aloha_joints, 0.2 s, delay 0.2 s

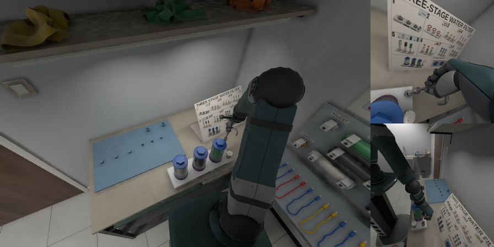R joints 26 31 114 12 0, 513 -200 195, -24 11 -97, 87 -42 -26, 0, tips 15 38 124, 24 51 125, 6 56 126. Torso joints 704. Base. Head -10 49. Camera 17 159 893, 65 -11 -75, -17 -98 0
[0.446, 0.548, 1.996, 0.215, -0.002, 0.00, 0.015, 0.038, 0.124, 0.024, 0.051, 0.125, 0.006, 0.056, 0.126, 0.704, 0.000, 0.000, 0.000, -0.175, 0.854]

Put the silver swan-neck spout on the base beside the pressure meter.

[0.447, 0.549, 2.003, 0.207, -0.003, 0.00, 0.014, 0.044, 0.122, 0.024, 0.049, 0.125, 0.006, 0.051, 0.124, 0.704, 0.000, 0.000, 0.000, -0.174, 0.854]
